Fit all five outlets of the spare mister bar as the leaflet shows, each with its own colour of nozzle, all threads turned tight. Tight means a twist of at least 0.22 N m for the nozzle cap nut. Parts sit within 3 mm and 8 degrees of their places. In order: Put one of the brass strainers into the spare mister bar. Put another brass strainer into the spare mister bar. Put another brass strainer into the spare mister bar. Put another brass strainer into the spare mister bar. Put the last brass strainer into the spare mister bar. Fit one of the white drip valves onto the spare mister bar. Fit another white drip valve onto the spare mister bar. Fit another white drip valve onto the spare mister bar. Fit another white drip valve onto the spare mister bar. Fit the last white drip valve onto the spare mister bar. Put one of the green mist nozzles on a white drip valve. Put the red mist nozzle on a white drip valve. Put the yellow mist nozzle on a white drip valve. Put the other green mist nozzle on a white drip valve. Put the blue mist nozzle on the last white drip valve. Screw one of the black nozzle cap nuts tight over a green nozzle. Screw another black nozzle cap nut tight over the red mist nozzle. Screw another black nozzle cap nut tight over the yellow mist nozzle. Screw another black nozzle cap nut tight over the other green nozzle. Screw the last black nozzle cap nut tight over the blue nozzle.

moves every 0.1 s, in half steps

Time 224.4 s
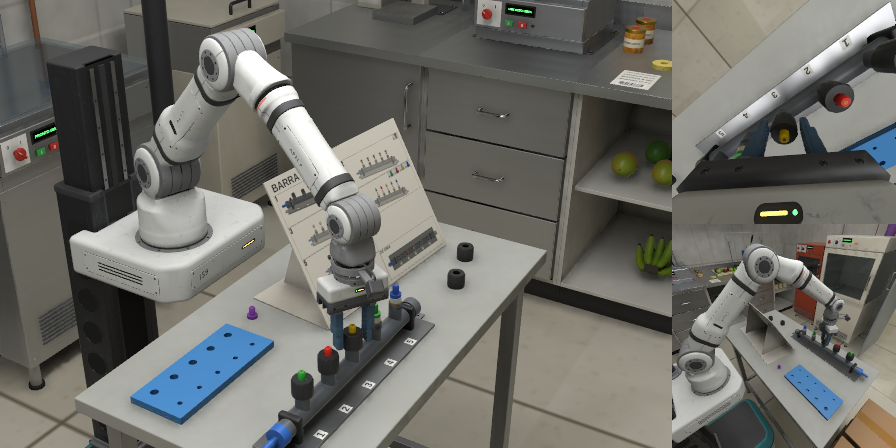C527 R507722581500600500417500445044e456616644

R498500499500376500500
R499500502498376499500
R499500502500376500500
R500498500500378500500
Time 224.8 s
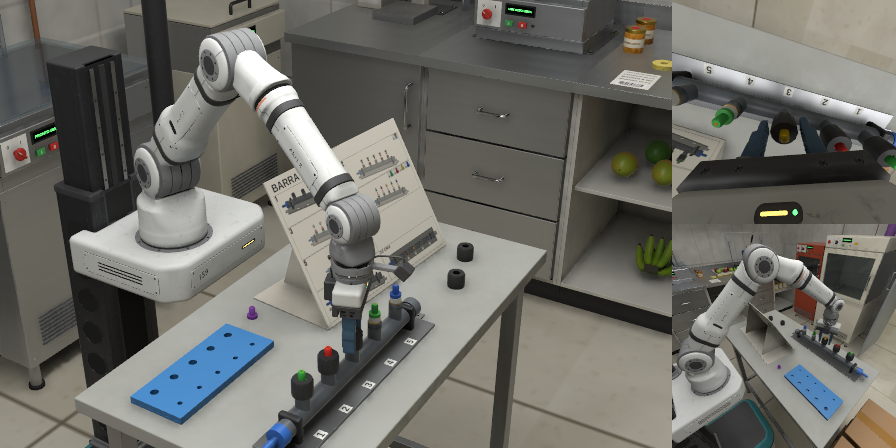C527 R506722581500600500480500402044e456616644

R500500500500378500500
R500500500501380498500
R498500499501398498500
R498498499500422500481
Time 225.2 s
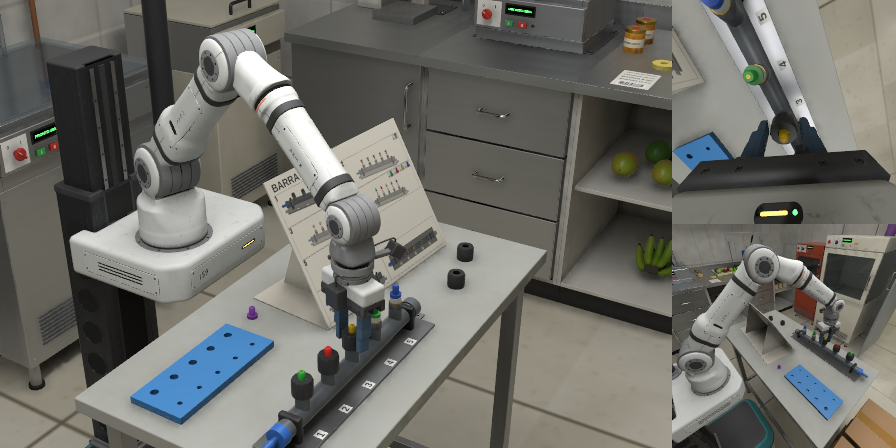C527 R506722581500600500567500426044e456617644

R500498500500456500500
R502498501500484500500
hold
hold
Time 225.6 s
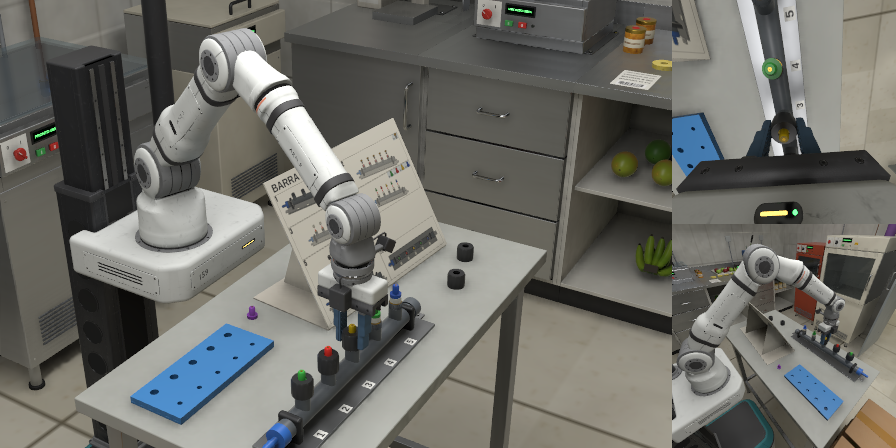C527 R506721581500600500581500441034e456616644

hold
R500500500500548500500
R500500500500598500500
R500502500499620502500
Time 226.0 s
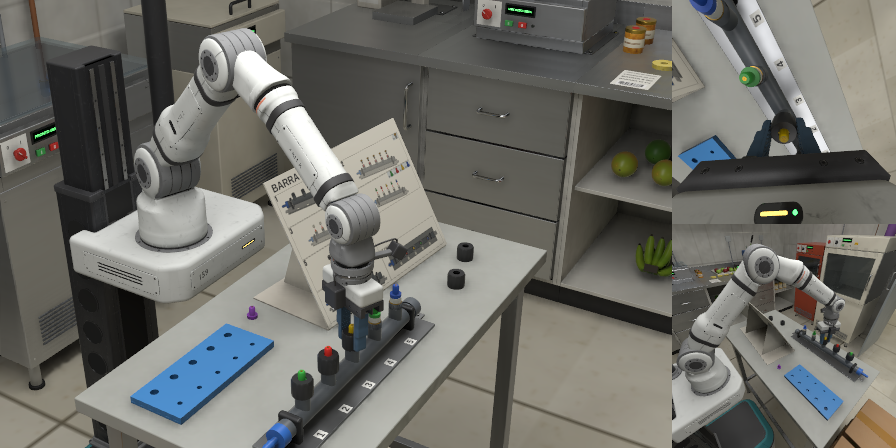C527 R506721581500600500547500412034e456616644

R500502500499622502500
R500502500499622502500
R500502500499622502500
R500502500499622502500
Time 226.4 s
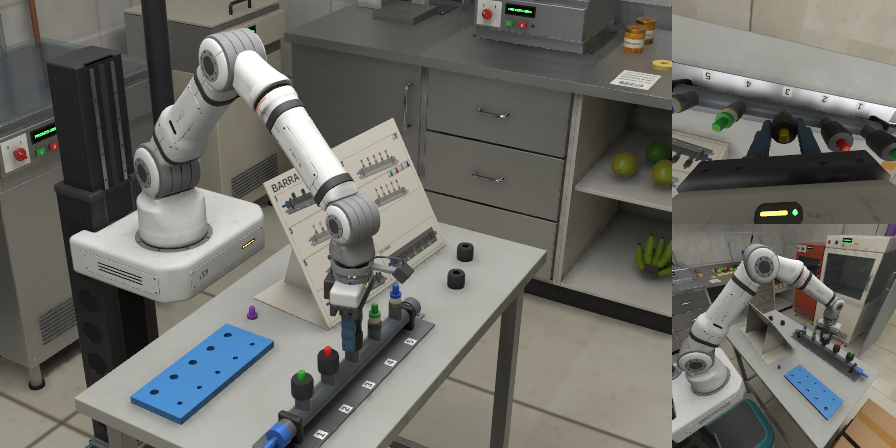C527 R506721581500600500462500407034e456616644

R501502498499622502500
R501502498499622502500
R501502498499622502500
R501502498499622502500
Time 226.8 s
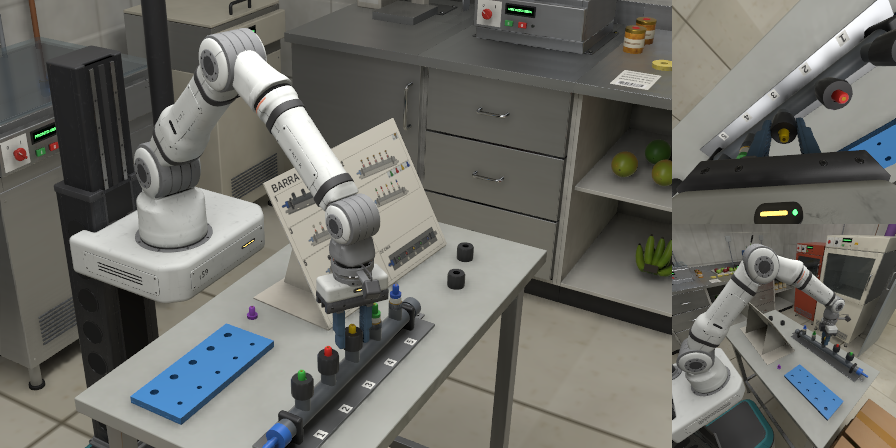C527 R507722581500600500405500470034e456616644

R500500497499622502500
R500502497499622502500
R500502497500622503500
R500502497500622503500
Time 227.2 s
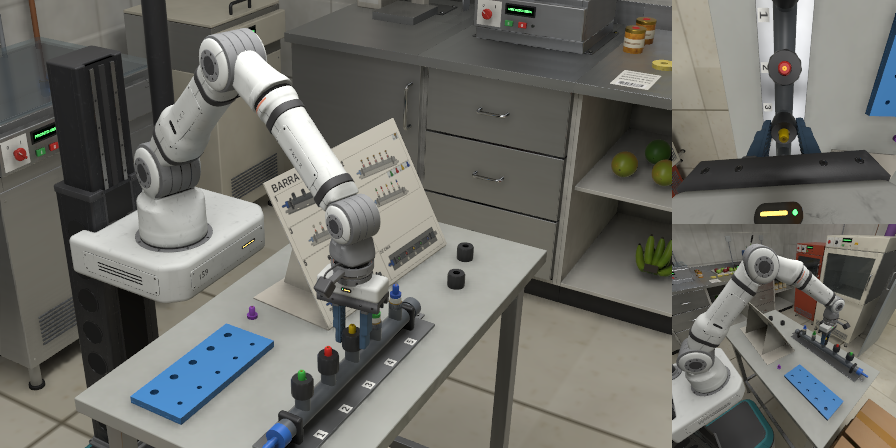C527 R507722581500600500416500554034e456616644

R500500497500616503500
R500500497499584502500
R500500497500552500500
R500500497500534500500
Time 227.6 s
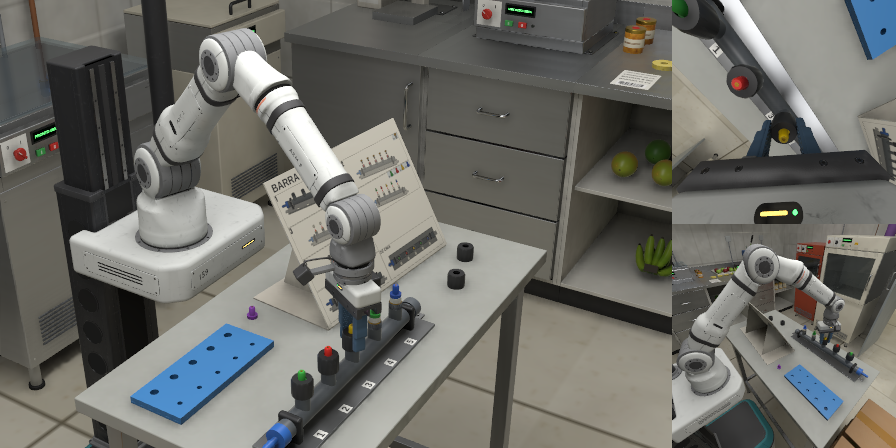C527 R507722581500600500457500590034e456616644

R498500499500530500500
R498500499500530500500
R498500499500532500500
R498500499502532501500
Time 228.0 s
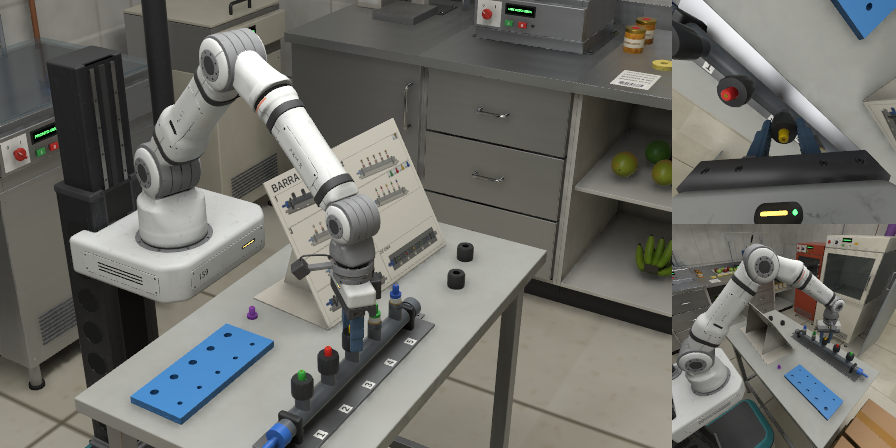C527 R507722581501600500474500597034e456616644

R498500499502530501500
R498500499500524500500
R500500500500498500500
hold
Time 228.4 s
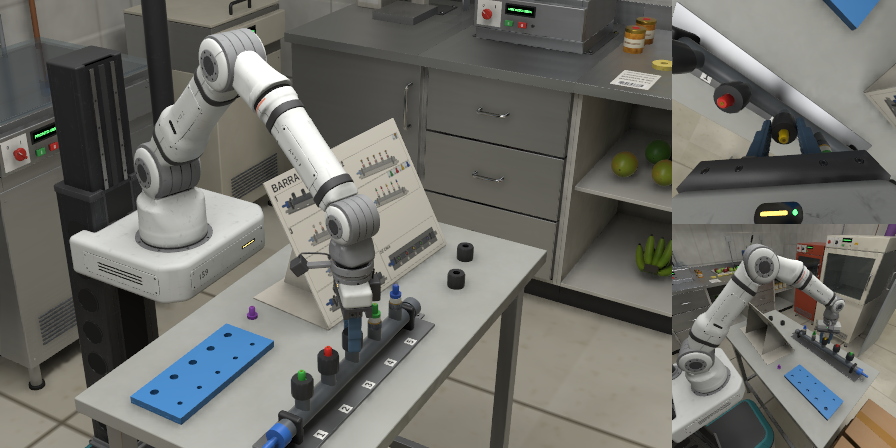C527 R507722581500600500484500599034e456616644

hold
hold
hold
R500500500500498500513
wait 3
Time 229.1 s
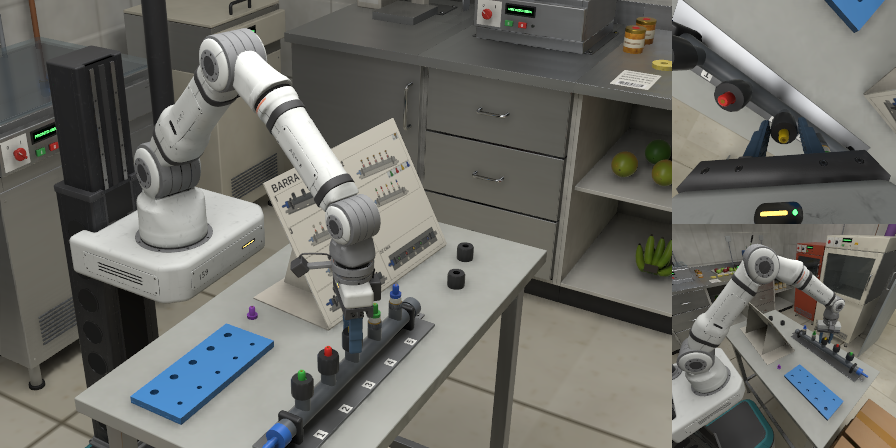C527 R507722581500600500483500598044e456616644

hold
hold
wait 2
R500486500
R500470500
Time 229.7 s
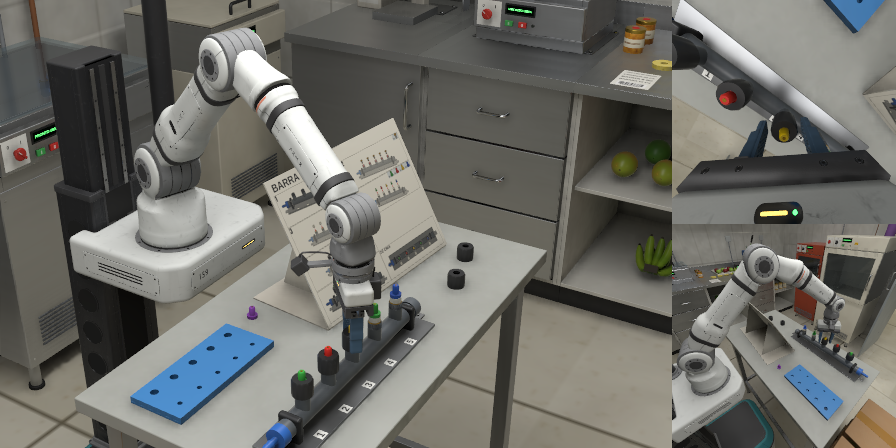C527 R507720581500600500482500598047e455616644

R502448501500494500500
R503438505500482500500
R518448528500464500500
R535466552500450500500
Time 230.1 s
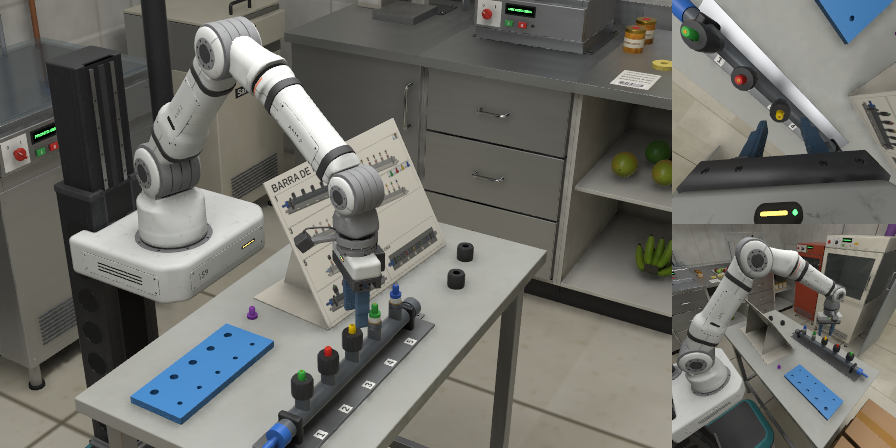C527 R509709584500600500465500594047e454612648

R550486575500434500500
R557496585500422500500
R562502592500416500500
R563502593500416500500
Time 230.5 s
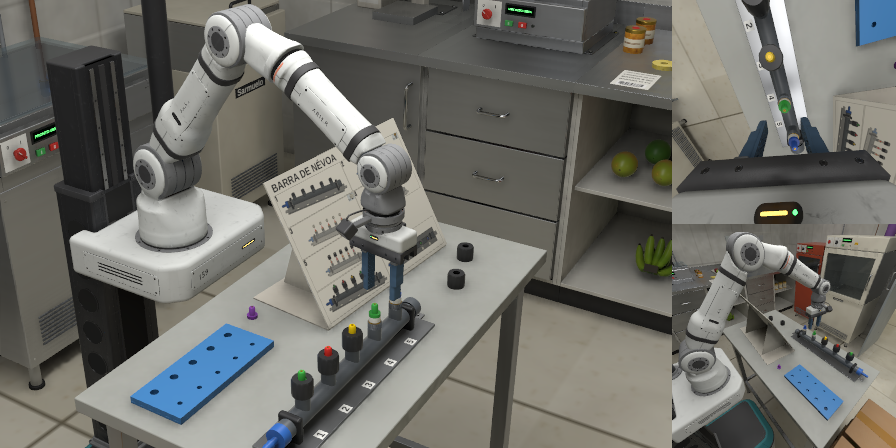C527 R522708602500600499420501561047e457609657

R562502592503416500500
R560502591503416500500
R560502591501414498500
R560502594500414500500
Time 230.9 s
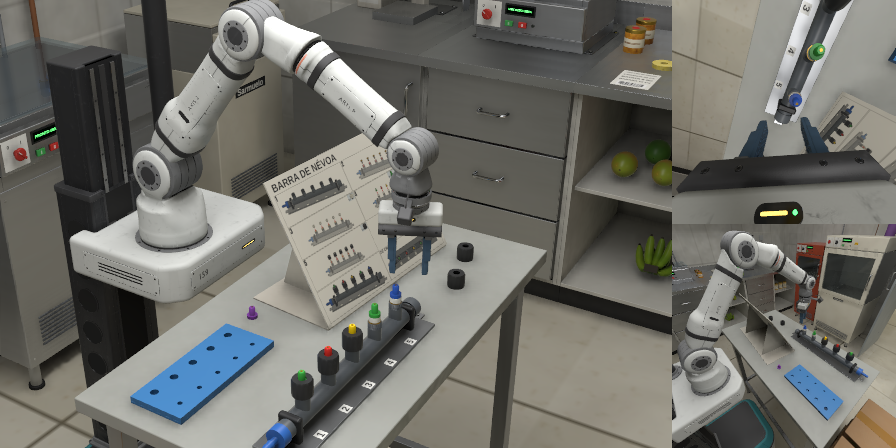C527 R533709619500600500401500511047e463609665

R562502592500416500500
R562504592500416500500
R562502592501416498500
R560502591503416500500
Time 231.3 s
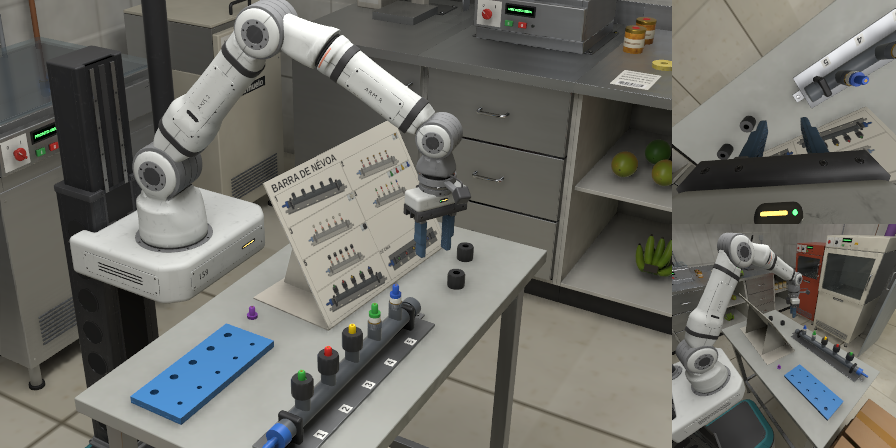C527 R548709641500600500417500445047e469610673

R559508589503416500500
R558522587500418500500
R552546576500426500500
R541568560501438498500
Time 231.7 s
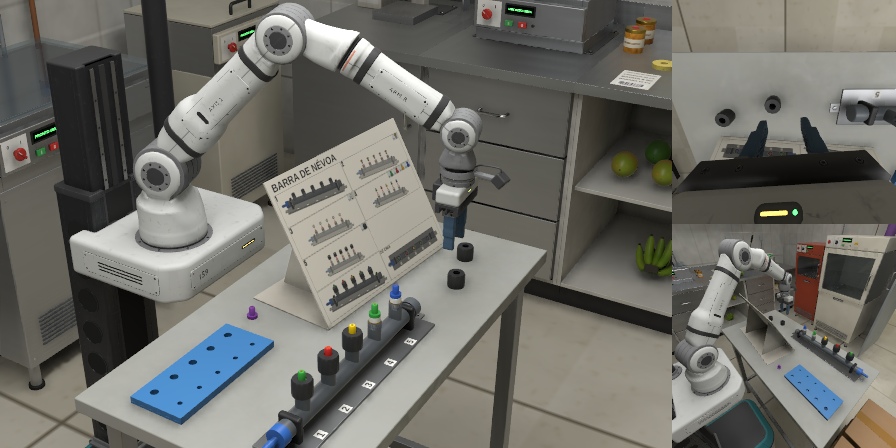C527 R559716658499600500459500409047e477615679

R525580536501458498500
R510574516501474498500
R502556507
R500536500500496500500
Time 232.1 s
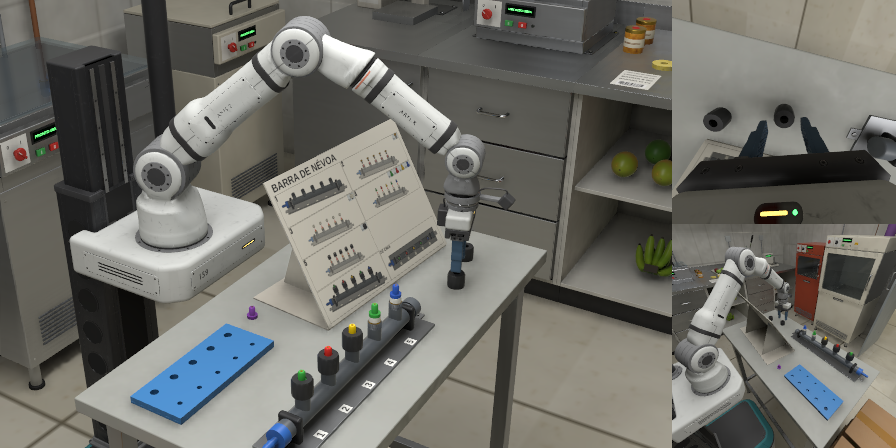C527 R561730661500600500475500403047e484621680

R500516500
R500506500
hold
hold
hold
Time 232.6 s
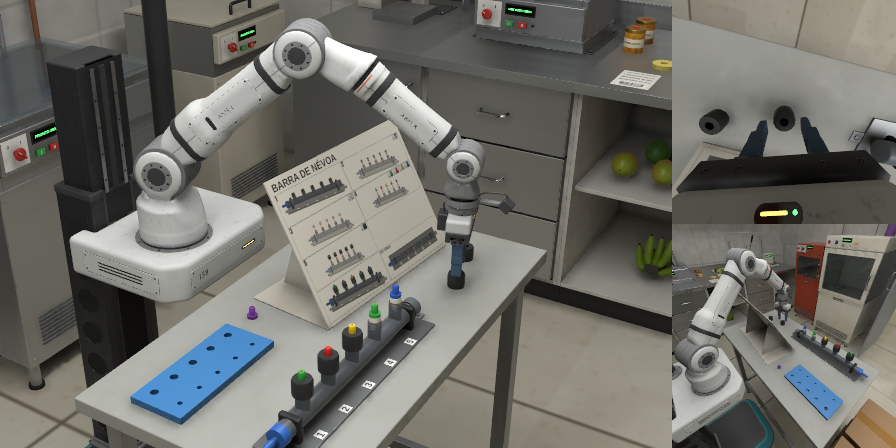C527 R561732661500600500475500403047e485622680

R497510500
R496522502
R497532500
R500532500
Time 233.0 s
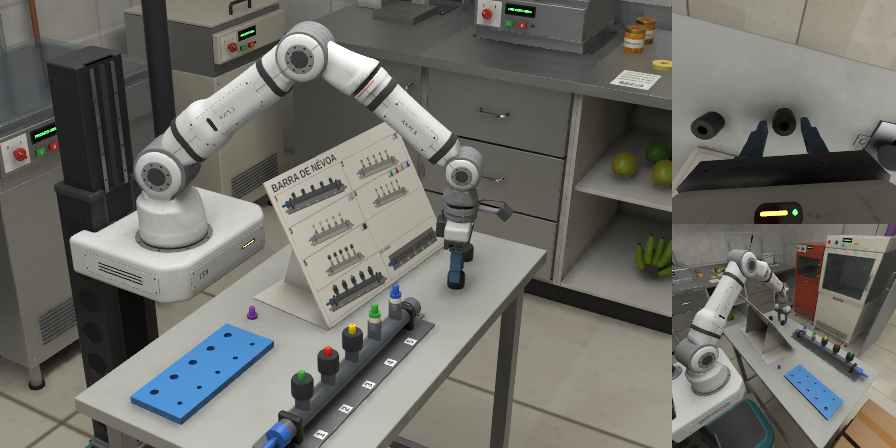C527 R561736661500600500475500403047e486624680

R500526500
R500518500
R500508500
hold
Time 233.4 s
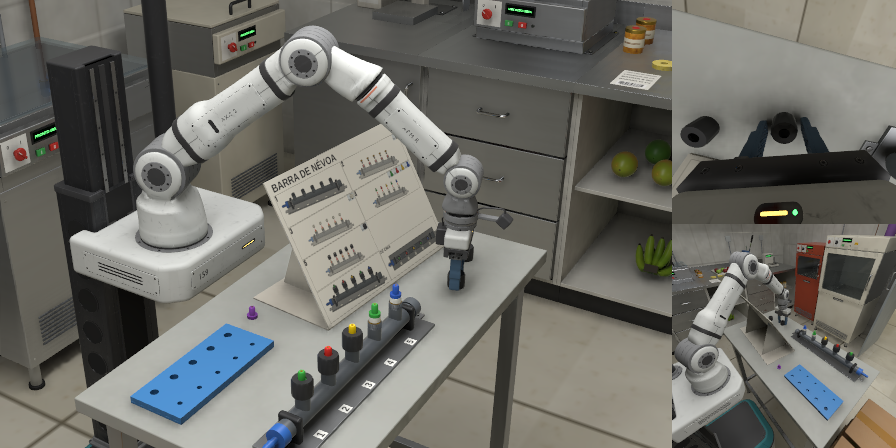C527 R561740661500600500475500403047e488626679

hold
R500500500500500500493
hold
hold
hold
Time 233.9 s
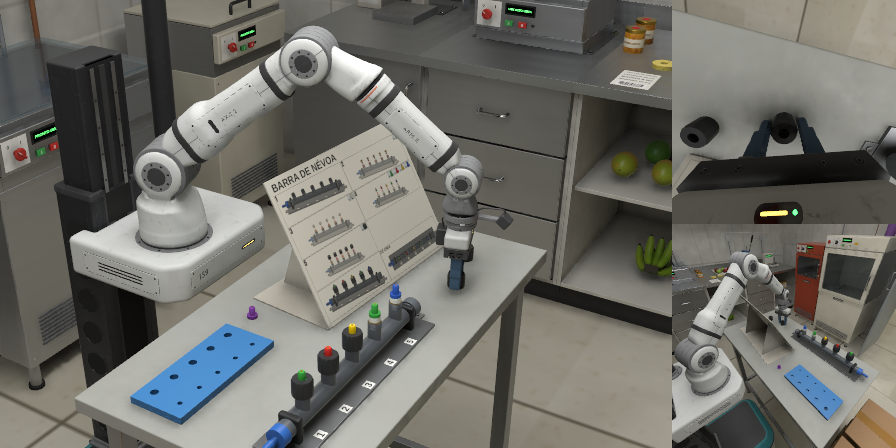C527 R561740661500600500475500403040e488626679

R499500502500500500488
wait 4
R500500500500500500490
hold
hold
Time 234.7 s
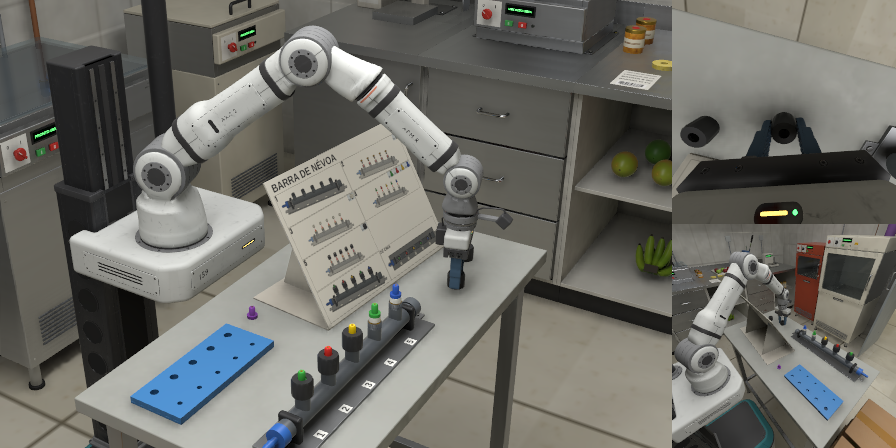C527 R561740661500600500475500403034e488626679

R498486499500492500500
R498466499500480500500
R500434500501464498500
R498410499500448500500
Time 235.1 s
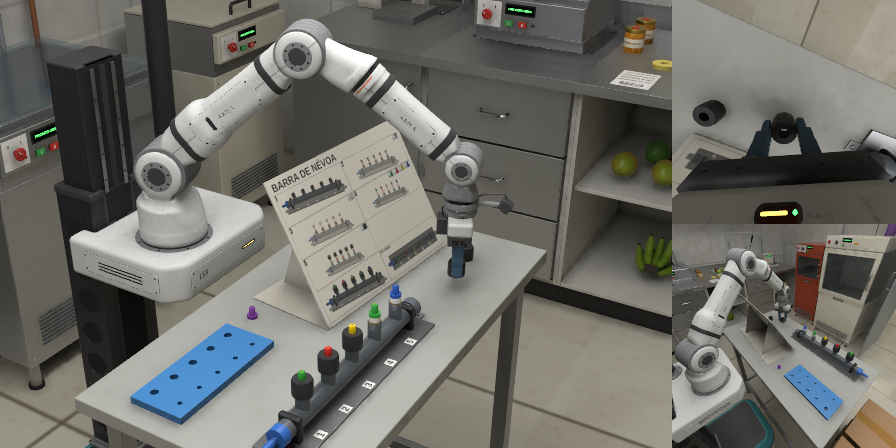C527 R561731661500600501494501400034e485622680

R495394491500432500500
R485392480500424500500
R469408456500420500500
R452432432500420500500
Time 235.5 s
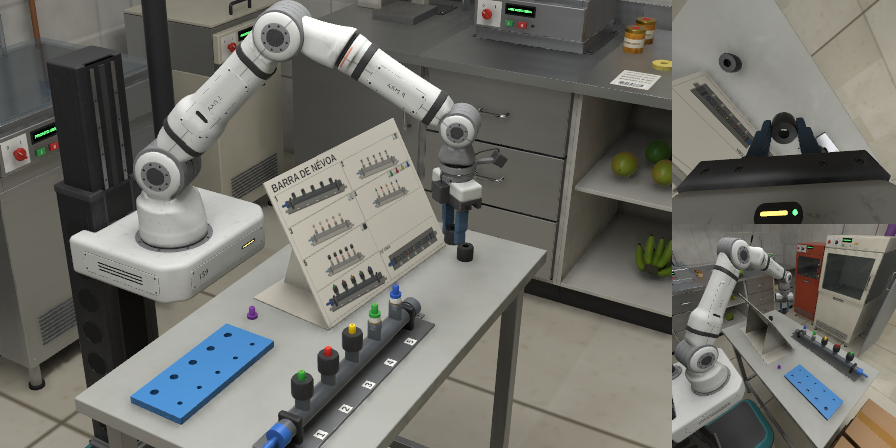C527 R556710655500600500547500412034e476614680

R442462413502418501500
R437484407500418500500
R434496404500418500500
R434498404500418500500
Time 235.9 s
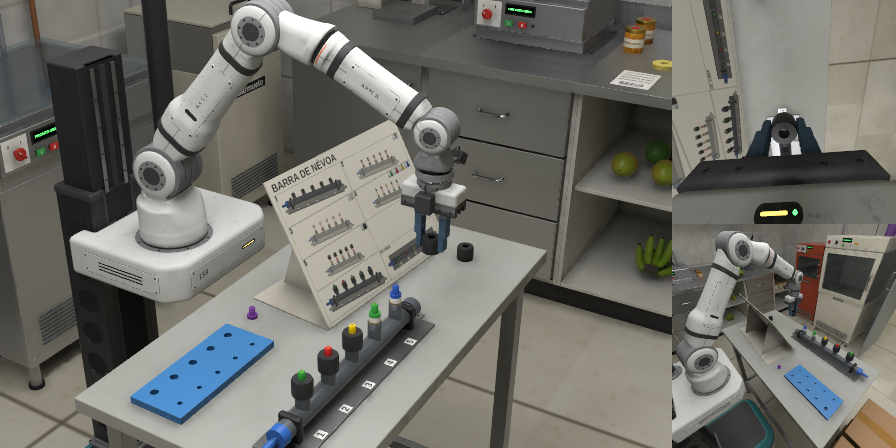C527 R543707635500600501588500453034e467609673

R434498404499418502500
R435498403497418500500
R434498404498420499500
R434498404500420500500
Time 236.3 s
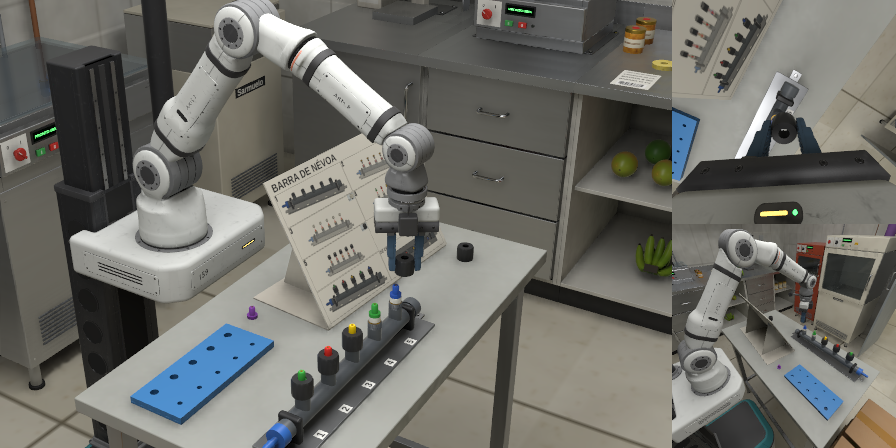C527 R529707615500600500600499509034e461608665

R435498405500426500500
R440502412500436500500
R452514429500454500500
R467526452499472502500
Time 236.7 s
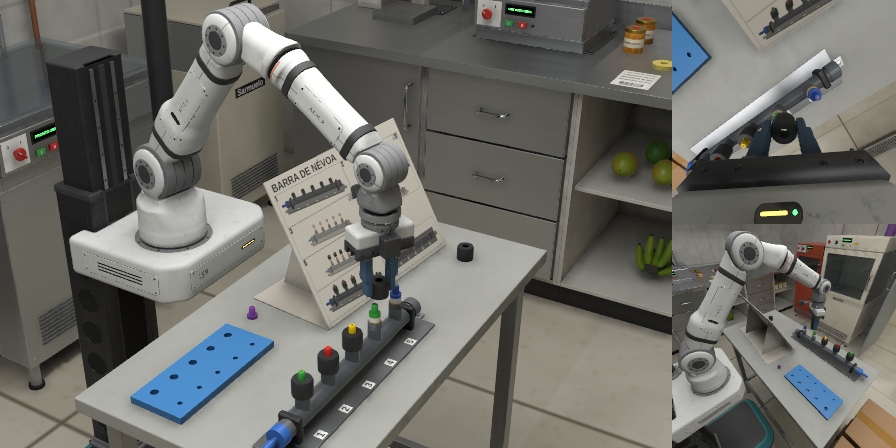C527 R518708598500600501588499548034e456609657

R485532477499486502500
R495530493
R500518500
hold
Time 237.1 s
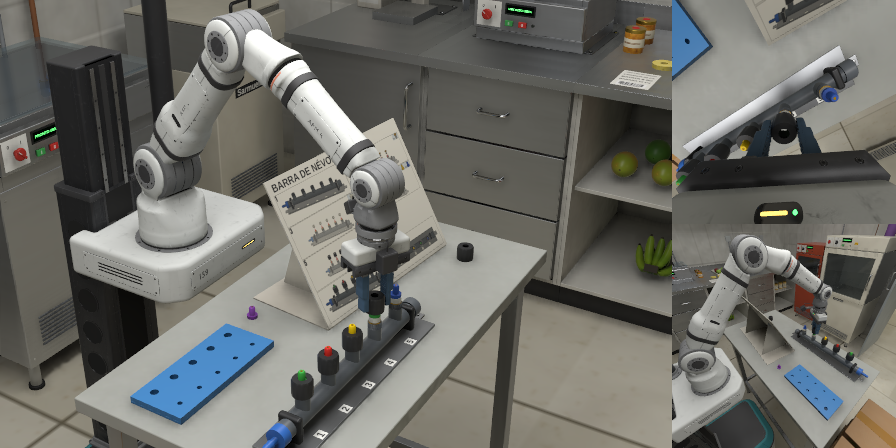C527 R516713597500600500586500551034e457611654

hold
R499500502
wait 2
R500500500
R500502500
R500506500
R499510502
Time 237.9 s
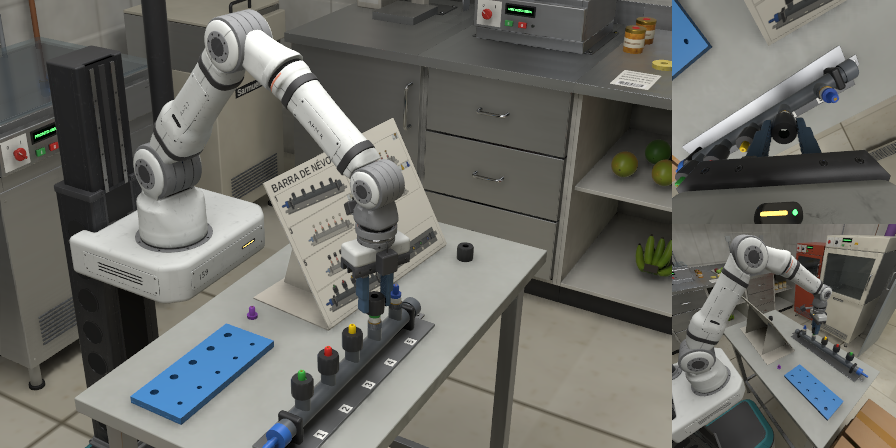C527 R516714597500600500586500551034e458611654

R499512502
R500510500
R500510500
R500510500
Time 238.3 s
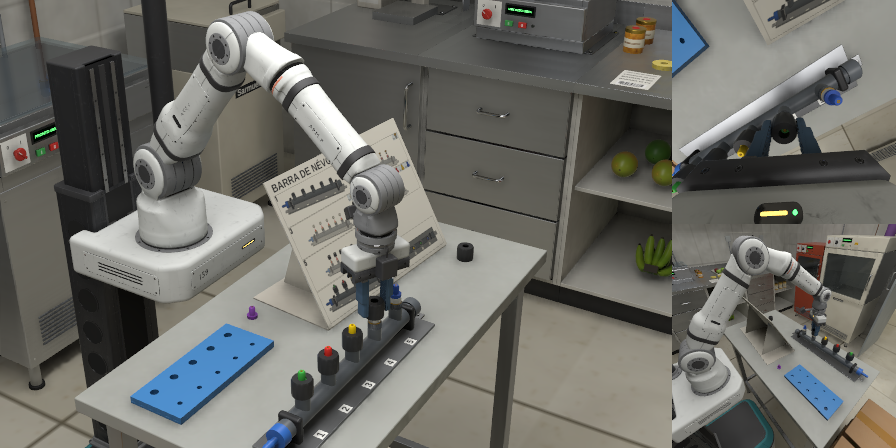C527 R516716597500600500586500551034e458612654

R500512500
R500512500
R500512500
R500510500500500497500
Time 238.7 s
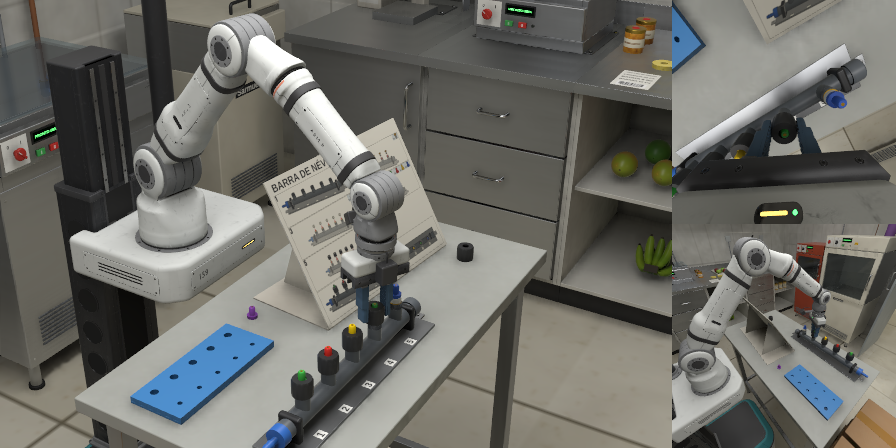C527 R516719597500600500586500551034e459613653

R500508500
R500506500500500500500
hold
hold
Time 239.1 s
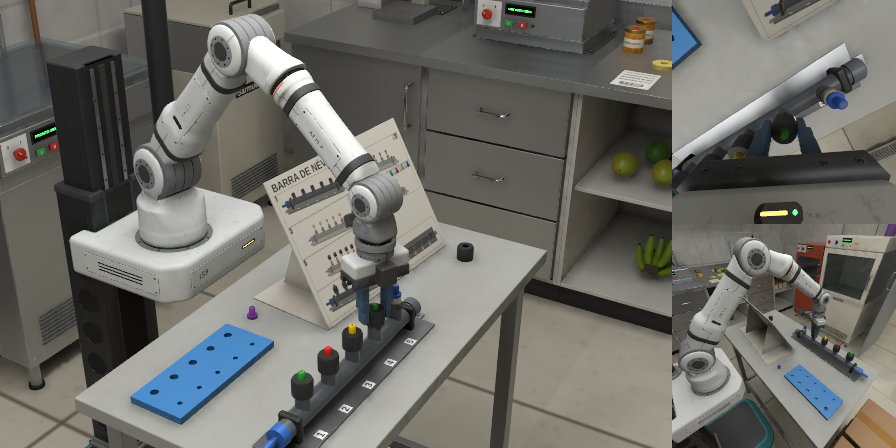C527 R517720597501600500586499551034e459613653

R498502499499550502500
R498502499499600502500
R498502499500622503500
R498502499500624503500
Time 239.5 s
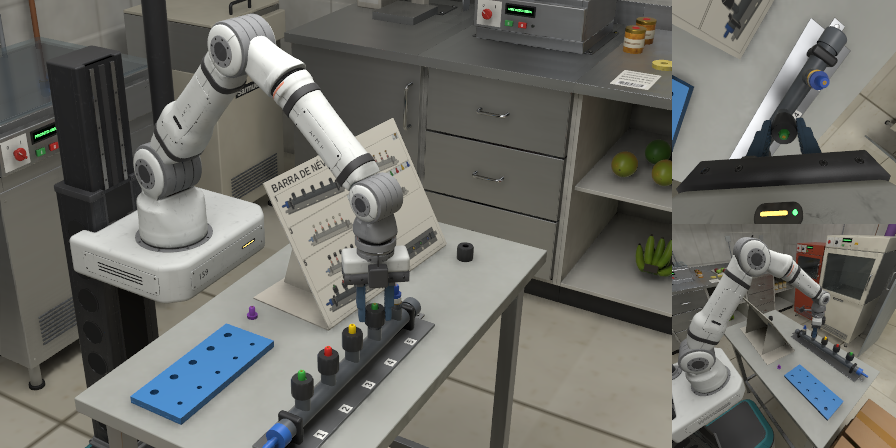C527 R517720597501600500600499498034e459613653

R498502499500624503500
R498502499500624500500
R498502499500624500500
R498502499500626503500
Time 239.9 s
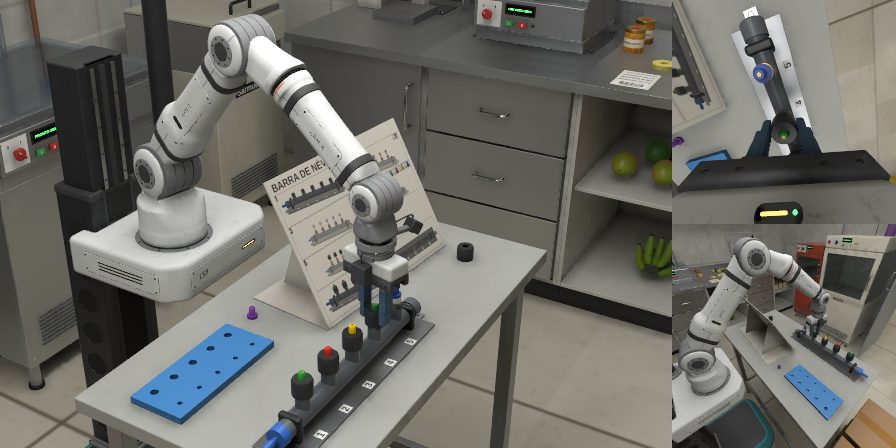C527 R517720597501600500561499421034e459613653

R498502499502626501500
R498502499502624501500
R498502499502624501500
R498502499502624501500
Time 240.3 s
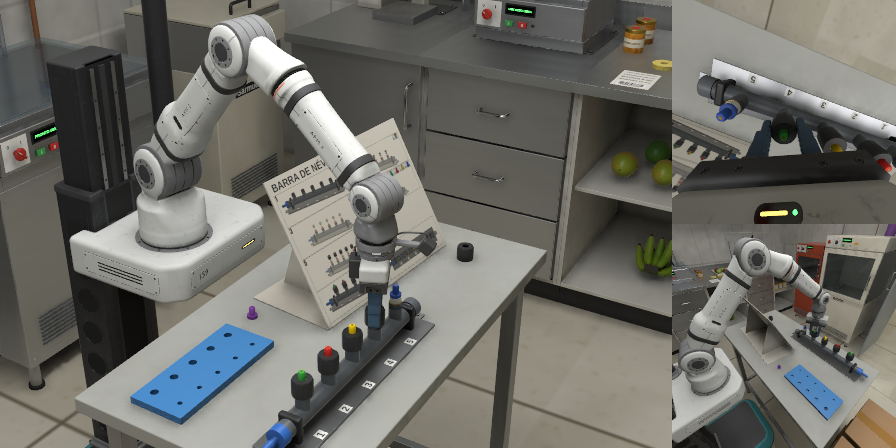C527 R517720597501600500476500403034e459613653

R498502499502624501500
R498502499502624501500
R498502499502624501500
R498502499500624500500
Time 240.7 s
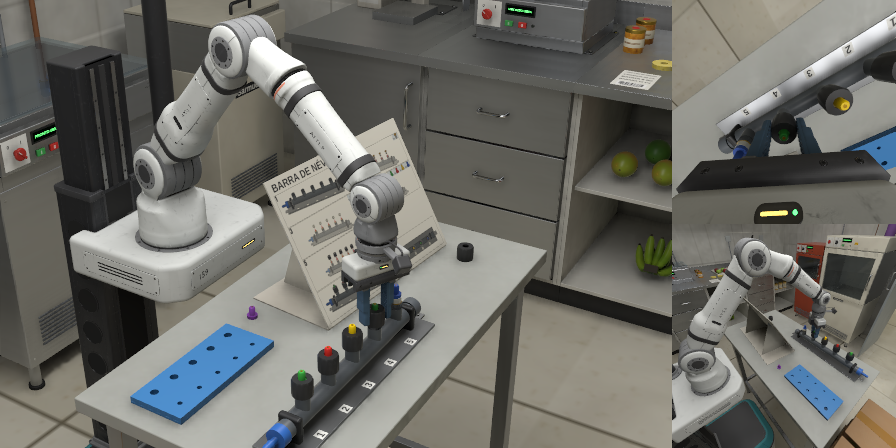C527 R517720597500600500409500458034e459613653

R498502499500624500500
R498502499500624500500
R498502499500624500500
R498502499500624500500
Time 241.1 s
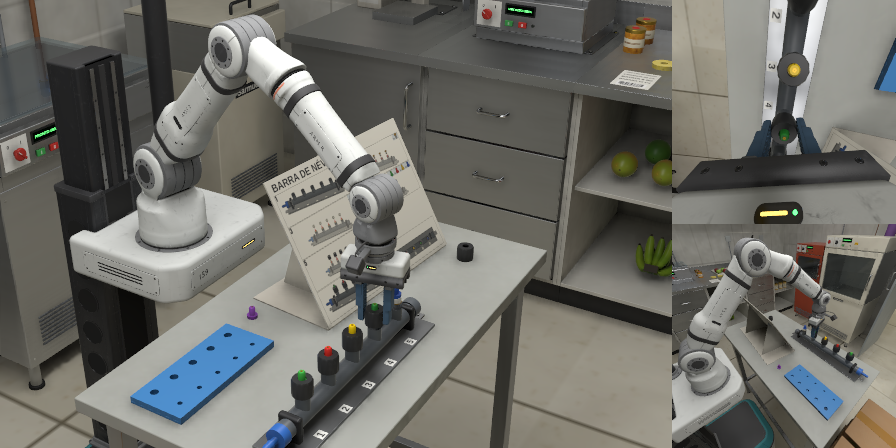C527 R517720597501600500410501544034e459613653

R498502499500622500500
R498502499500622500500
R498502499502624501500
R498502499502624501500
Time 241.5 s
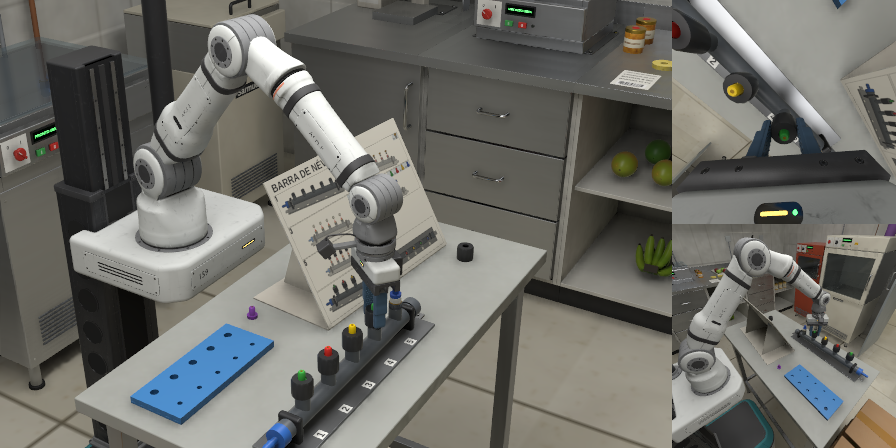C527 R517720597501600500477500597034e459613653

R498502499499620502500
R498502499499608502500
R498502499500568500500
R498502499500526500500
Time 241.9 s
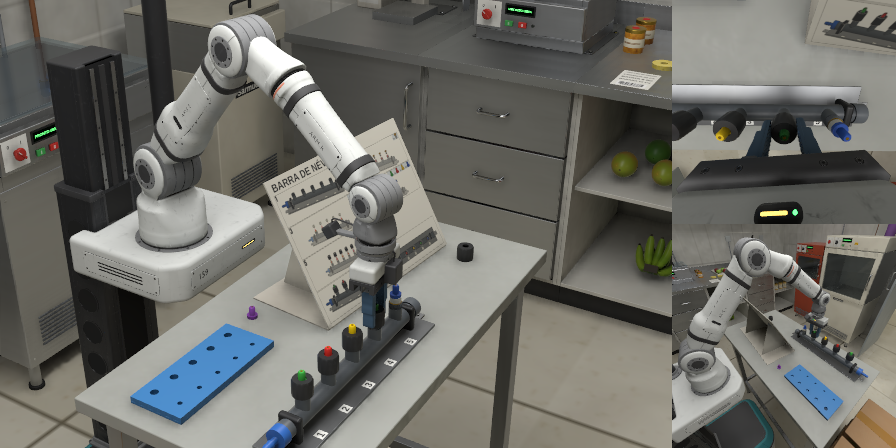C527 R517720597501600500547500588034e459613653

hold
hold
R500500500500500500500
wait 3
R500500500500500500510
R500500500500500500509
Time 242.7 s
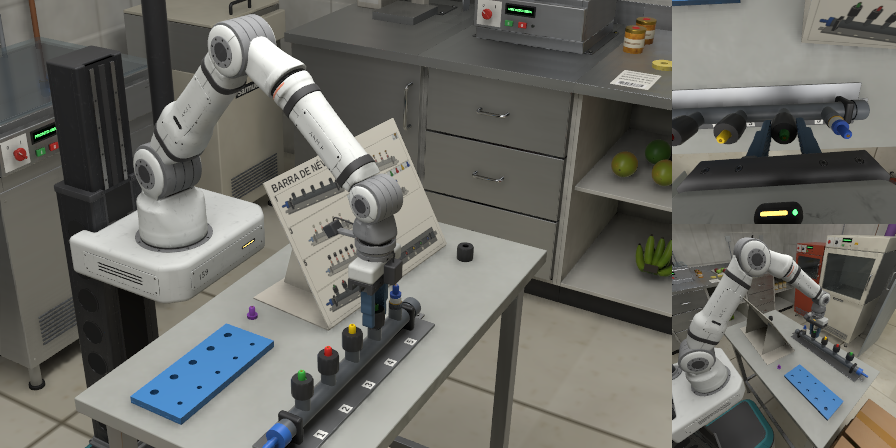C527 R517720597501600500549500587034e459613653

hold
hold
R500500500500496500500
R498500499500460500500
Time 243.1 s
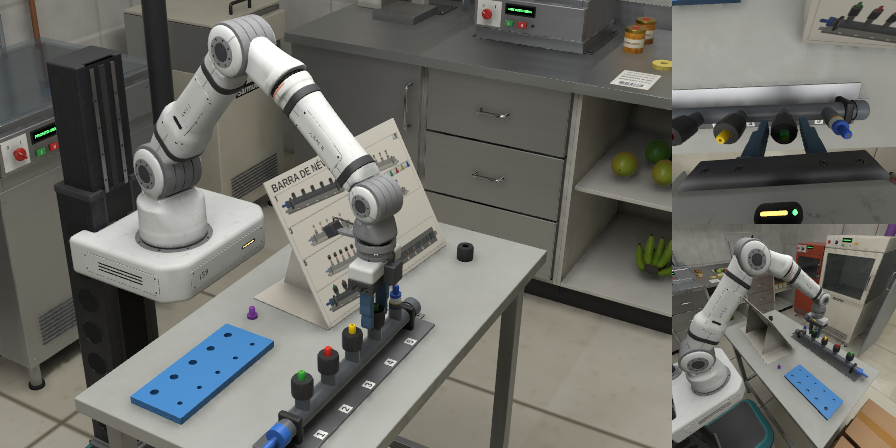C527 R517720597501600500549500587043e459613653

R498500499500412500500
R500500500500384500500
R500500500500378500500
R500498500500376500500
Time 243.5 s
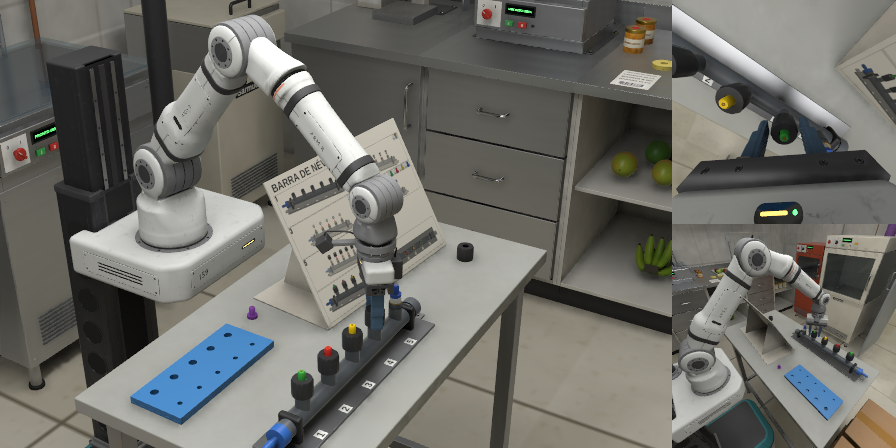C527 R517721597500600500478500597043e459613653

R500498500500376500500
R500500500500376500500
R500500500500376500500
R500500500500376500500
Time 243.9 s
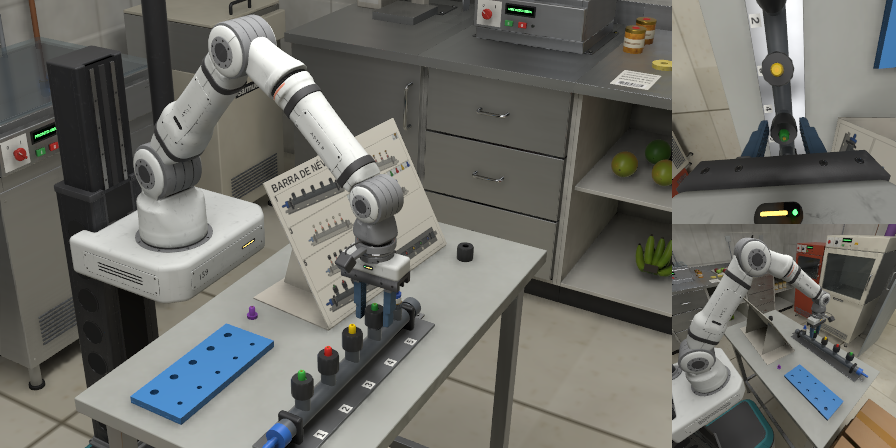C527 R517721597500600500410500544043e459613653

R500500500500376500500
R499500502502376501500
R499500502502378501500
R500498500501378498500
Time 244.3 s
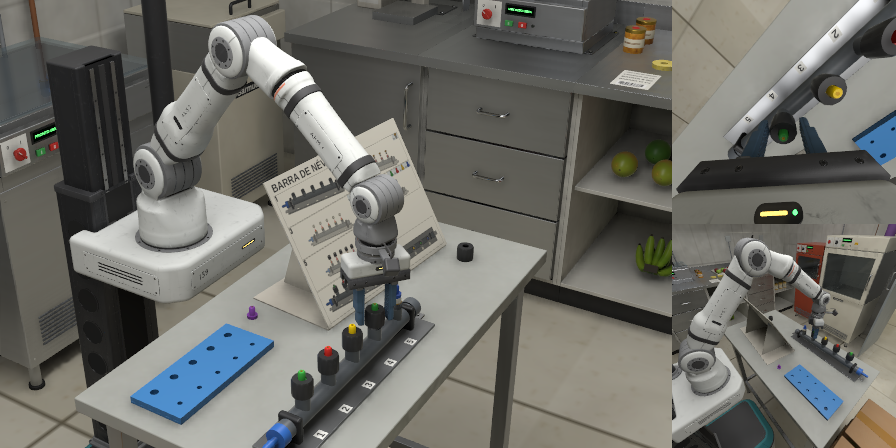C527 R516721597500600500405500467043e459613653

R500498500501376498500
R500500500500376500500
R500500500500376500500
R500500500500376500500
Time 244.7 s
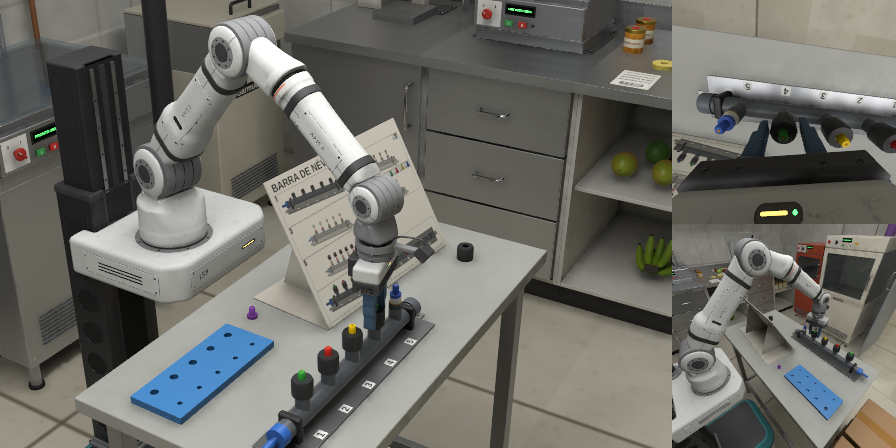C527 R517721597500600500476500403043e459613653

R497500500500376500500
R499500502500376500500
R500498500500378500500
R500498500501394498500
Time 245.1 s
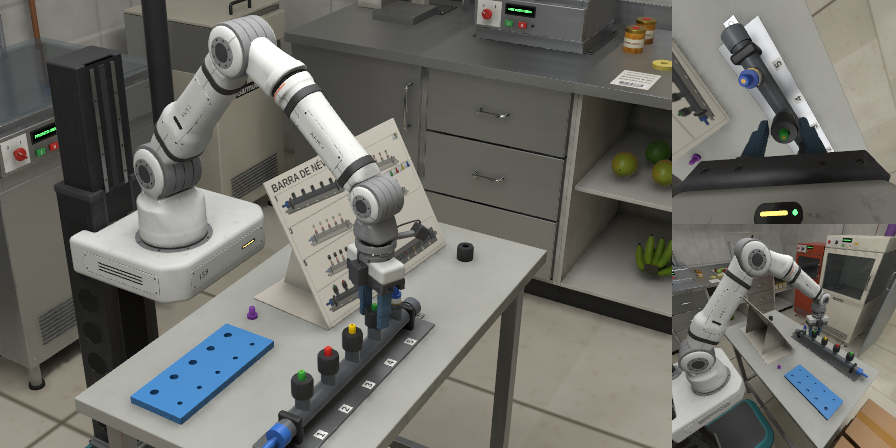C527 R516721597500600500552500414043e459613653

R500500500501416498485
R500500500500450500500
hold
R499500502500496500500
